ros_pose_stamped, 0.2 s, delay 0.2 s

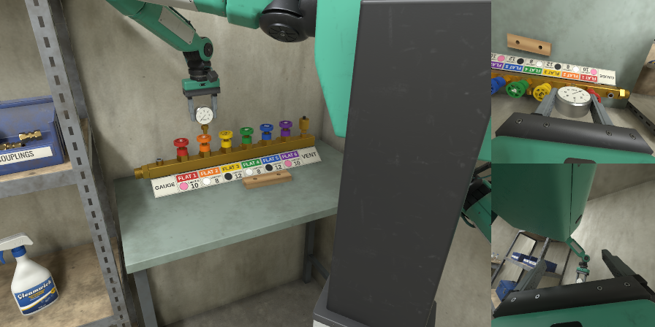R 157 25 331, -13 79 60, 90 -16 41, 110. L 275 630 255, 0 0 -100, -77 64 0, 61. Base. Camera -581 -16 609, 77 45 -45, 49 -87 -2
right_pose: {position: {x: 0.1571, y: 0.0252, z: 0.3313}, orientation: {x: -0.190, y: -0.407, z: -0.738, w: 0.503}}
right_gripper: {position: 0.1100}
left_pose: {position: {x: 0.2749, y: 0.6305, z: 0.2547}, orientation: {x: -0.422, y: 0.907, z: -0.002, w: 0.001}}
left_gripper: {position: 0.0613}
base: {forward: 0.0000, left: 0.0000, turn_left: 0.000}

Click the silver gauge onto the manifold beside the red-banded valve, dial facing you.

right_pose: {position: {x: 0.1572, y: 0.0251, z: 0.3314}, orientation: {x: -0.190, y: -0.406, z: -0.739, w: 0.504}}
left_pose: {position: {x: 0.2204, y: 0.7170, z: 0.2541}, orientation: {x: -0.429, y: 0.903, z: 0.001, w: 0.000}}
left_gripper: {position: 0.0516}
base: {forward: 0.0001, left: 0.0000, turn_left: 0.000}
